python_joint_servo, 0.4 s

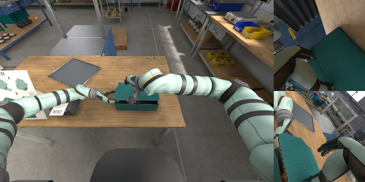R joints 68 36 -62 122 61 -92 89, 429 30 1009, 15 10 -98, 82 55 18, 64, tips 10 1 105, 18 78 105, 3 77 106. L joints 52 55 -77 77 -25 69 -42, 473 126 892, 54 -82 -21, 83 55 -2, 49, tips 13 -9 104, 17 -70 105, 4 -70 105. Torso joints 286. Base. Head 0 48. Camera 111 0 1407, 61 0 -79, 0 -100 0
right.servo_j([1.184, 0.628, -1.087, 2.128, 1.066, -1.599, 1.548])
right.gripper.move(0.064)
right.move_thumb(0.010, 0.001, 0.105)
right.move_index(0.018, 0.078, 0.105)
right.move_middle(0.003, 0.077, 0.106)
left.servo_j([0.909, 0.956, -1.339, 1.336, -0.443, 1.202, -0.726])
left.gripper.move(0.049)
left.move_thumb(0.013, -0.009, 0.104)
left.move_index(0.017, -0.070, 0.105)
left.move_middle(0.004, -0.070, 0.105)
torso.move(0.286)
base.move(0.000, 0.000, 0.000)
head.move(0.001, 0.836)

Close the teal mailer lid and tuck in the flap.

right.servo_j([1.075, 0.571, -1.158, 2.114, 0.817, -1.693, 1.751])
right.gripper.move(0.066)
right.move_thumb(0.015, -0.001, 0.105)
right.move_index(0.017, 0.078, 0.106)
right.move_middle(0.003, 0.078, 0.106)
left.servo_j([0.903, 0.948, -1.336, 1.324, -0.447, 1.196, -0.744])
left.gripper.move(0.047)
left.move_index(0.022, -0.066, 0.105)
left.move_middle(0.003, -0.069, 0.105)
